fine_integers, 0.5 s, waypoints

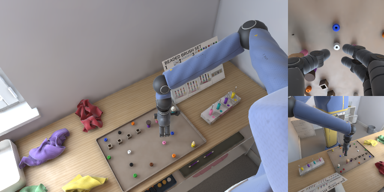R 633 -250 76, 0 1 -100, -81 59 0, 24, tips 0 -24 176, 15 23 178, -15 23 178. Base. Camera 133 215 1258, 50 -36 -79, -64 -77 -6
63325,-24952,7562,-14245,27987,91,2441,0,-2406,17641,1517,2274,17805,-1517,2295,17829,0,0,0

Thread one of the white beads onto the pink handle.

63442,-25022,2375,-14111,27860,-422,2428,0,-2414,17637,1517,2269,17799,-1517,2320,17821,-4,-5,-5
